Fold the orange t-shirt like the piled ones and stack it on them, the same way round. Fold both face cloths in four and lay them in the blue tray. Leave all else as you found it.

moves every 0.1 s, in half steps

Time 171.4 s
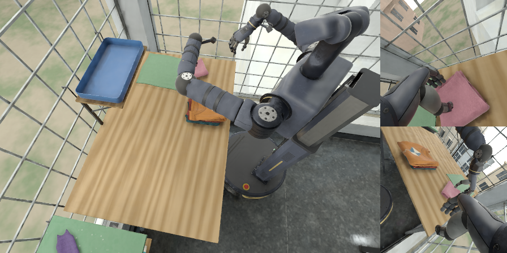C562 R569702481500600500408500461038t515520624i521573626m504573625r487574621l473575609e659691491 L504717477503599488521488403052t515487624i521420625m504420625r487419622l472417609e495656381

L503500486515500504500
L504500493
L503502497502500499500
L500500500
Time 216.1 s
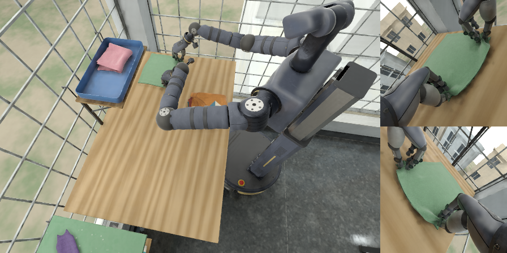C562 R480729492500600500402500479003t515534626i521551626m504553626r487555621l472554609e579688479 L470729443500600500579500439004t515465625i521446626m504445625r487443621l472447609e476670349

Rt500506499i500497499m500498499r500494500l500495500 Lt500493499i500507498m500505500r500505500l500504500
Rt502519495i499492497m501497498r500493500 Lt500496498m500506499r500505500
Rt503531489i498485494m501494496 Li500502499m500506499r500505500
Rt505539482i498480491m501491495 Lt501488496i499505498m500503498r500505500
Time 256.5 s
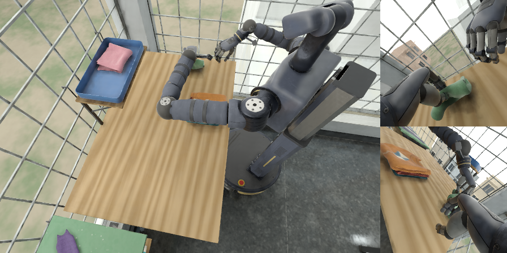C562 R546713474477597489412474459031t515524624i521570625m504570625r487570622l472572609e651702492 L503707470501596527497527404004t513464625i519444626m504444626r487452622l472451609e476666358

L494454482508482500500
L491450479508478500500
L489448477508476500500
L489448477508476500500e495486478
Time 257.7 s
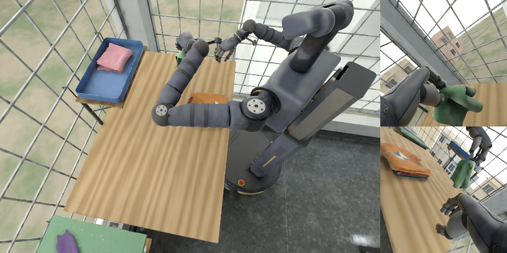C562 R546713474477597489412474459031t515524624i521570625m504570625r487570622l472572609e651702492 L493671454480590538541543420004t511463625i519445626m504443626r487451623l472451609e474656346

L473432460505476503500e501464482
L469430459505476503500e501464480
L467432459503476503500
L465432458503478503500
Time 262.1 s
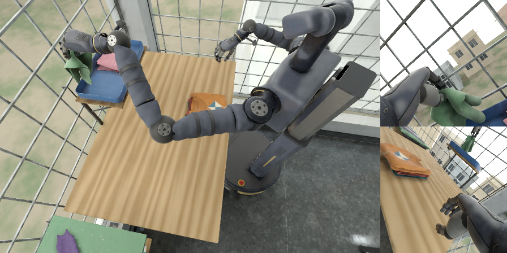C562 R546713474477597489412474459031t515524624i521570625m504570625r487570622l472572609e651702492 L392624395434574512573567487003t508463624i519446626m504442626r486449623l472451609e477644324

L496504501
hold
hold
L500500500
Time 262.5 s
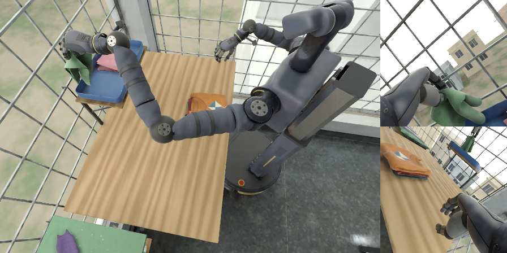C562 R546713474477597489412474459031t515524624i521570625m504570625r487570622l472572609e651702492 L392625395434574512573567487003t508463624i519446626m504442626r486449623l472451609e477644324

hold
hold
hold
hold
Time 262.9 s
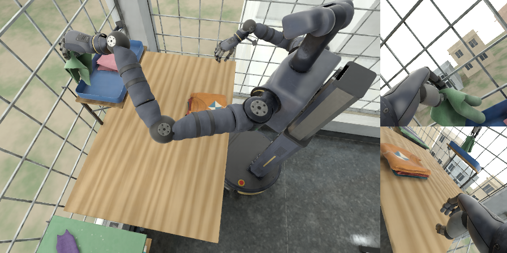C562 R546713474477597489412474459031t515524624i521570625m504570625r487570622l472572609e651702492 L392625395434574512573567487003t508463624i519446626m504442626r486449623l472451609e477644324

hold
hold
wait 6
L500504500
L500508500
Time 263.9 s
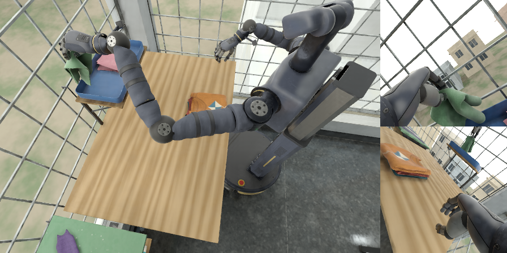C562 R546713474477597489412474459031t515524624i521570625m504570625r487570622l472572609e651702492 L392625395434574512573567487003t508463624i519446626m504442626r486449623l472451609e477644324

L502512500
L502516499e502500490
L502518499
L502516499
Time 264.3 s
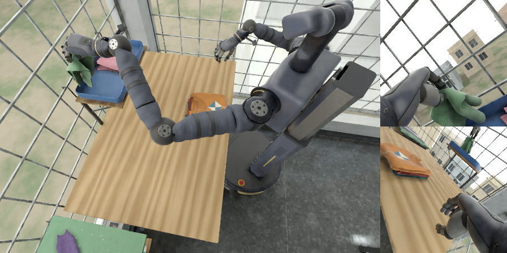C562 R546713474477597489412474459031t515524624i521570625m504570625r487570622l472572609e651702492 L392628395434574512573567487003t508463624i519446626m504442627r486449623l472451609e478645322

L502518499
L504520499
L508518500500500498500
L511516499
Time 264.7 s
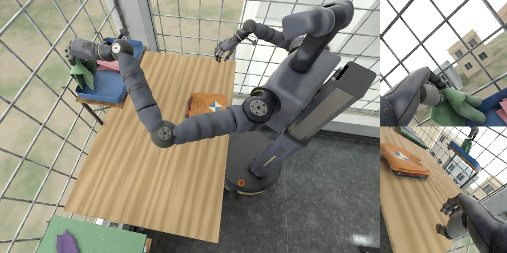C562 R546713474477597489412474459031t515524624i521570625m504570625r487570622l472572609e651702492 L393632395434575512573567487003t508463624i519446626m504442626r486449623l472451609e478646321

L517516496499500496500
L524516494498500491500
L528514495499500489500
L530514495497500487500
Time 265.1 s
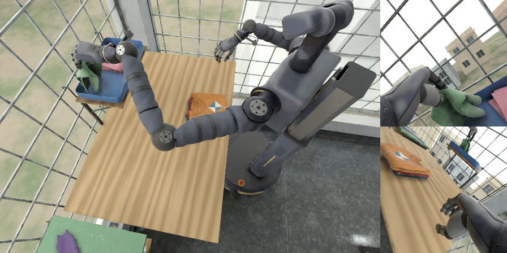C562 R546713474477597489412474459031t515524624i521570625m504570625r487570622l472572609e651702492 L398636394438578511577563486003t508463624i519447626m504442626r486449623l472451609e479647318

L526516494496500484500
L524516496496500483500
L521518497497498481500
L519518497496498476500
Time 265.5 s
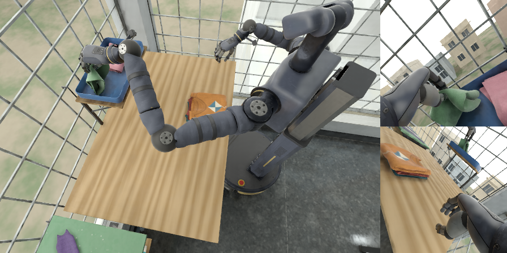C562 R546713474477597489412474459031t515524624i521570625m504570625r487570622l472572609e651702492 L404640393449585509584552485003t508463624i519447625m504443626r486449623l472451609e479647318

L517518496495500472500
L515516498495500472500
L513516499494500474500
L511518499494500474500
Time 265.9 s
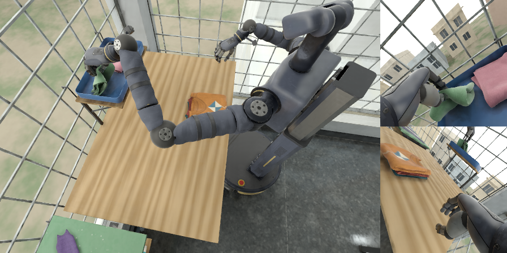C562 R546713474477597489412474459031t515524624i521570625m504570625r487570622l472572609e651702492 L408644392467594506593534483003t508463624i519447625m504443626r486450623l472451609e478645321

L509518498496500474500
L509516498496500476500
L507514498497500479500e499486512
L506512500497500481500e498488514
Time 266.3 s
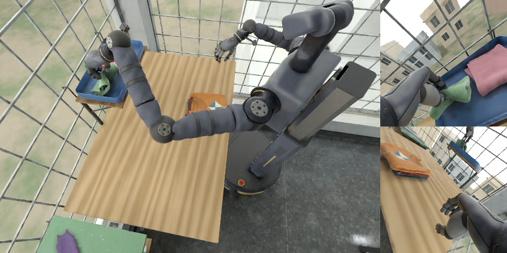C562 R546713474477597489412474459031t515524624i521570625m504570625r487570622l472572609e651702492 L410649392484599503597516483003t508464624i519447625m504443626r486450623l472451609e477643324

L506512500496500483500
L504512499496500483500
L502510499496498484500
L502508499497500487500
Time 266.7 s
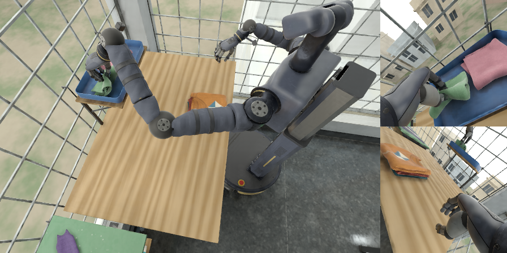C562 R546713474477597489412474459031t515524624i521570625m504570625r487570622l472572609e651702492 L412651392497600500598503483003t508464625i519448625m504444626r487450623l472451609e477642328

L502506499499500489500
L502506500498500491500
L500504500498500493500
hold
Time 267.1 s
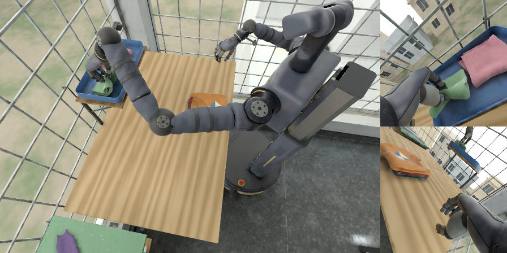C562 R546713474477597489412474459031t515524624i521570625m504570625r487570622l472572609e651702492 L412652392504600499598496482003t509464625i519448625m504444626r487450623l472451609e476641330

hold
hold
L502502499
L504508499
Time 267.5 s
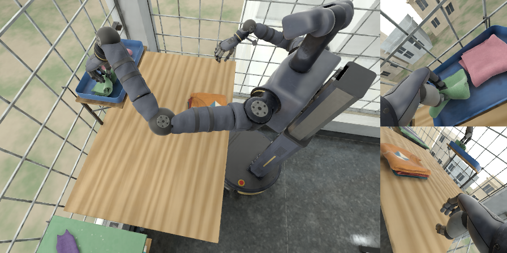C562 R546713474477597489412474459031t515524624i521570625m504570625r487570622l472572609e651702492 L412653391504600499598496482003t509464625i519448625m504444626r487450623l472451609e476641330

L504512499501500502500
L505514497
L505516497500500502500
L505516497500500502500
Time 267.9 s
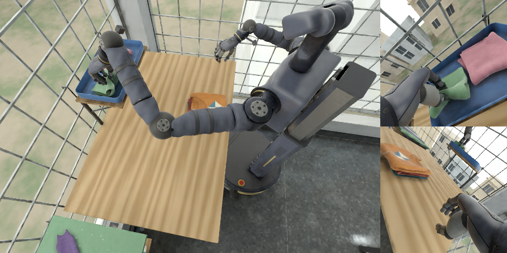C562 R546713474477597489412474459031t515524624i521570625m504570625r487570622l472572609e651702492 L413656391502600500598498482003t509464625i519448625m504444626r487450623l472451609e477643327

L505518497501500504500
L507518498501500504500
L505518497500500506500
L504516499502500507500
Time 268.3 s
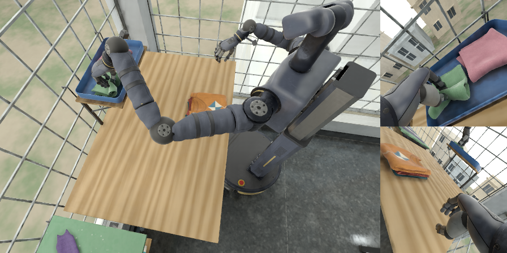C562 R546713474477597489412474459031t515524624i521570625m504570625r487570622l472572609e651702492 L414659391498600500598502482003t509464625i519448625m504444626r487450623l472451609e477646323

L504516499502500507500
L502516499500500506500
L500512498500500506500
L500510498
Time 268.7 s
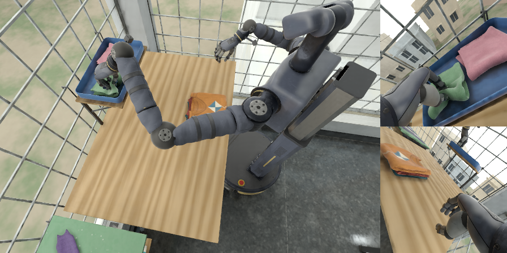C562 R546713474477597489412474459031t515524624i521570625m504570625r487570622l472572609e651702492 L415662390493600501598508482003t508464625i519448625m504444626r487450623l472451609e478648320

L500508500
L500506500500500500500
hold
hold
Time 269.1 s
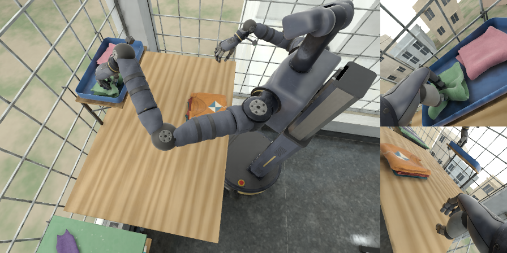C562 R546713474477597489412474459031t515524624i521570625m504570625r487570622l472572609e651702492 L415662390492600502598509482003t508464625i519448625m504444626r487450623l472451609e478648319

Lt510464483i501518492r501502499
Lt509475490i501510496m500505497r500496500l499494501
Lt507497498i502493500m500494499r500490500l499485501
L498506500500498500500t507513500i502484500m500488499r500482499l500479500
Lt507515500i501484500m500486500r501485499
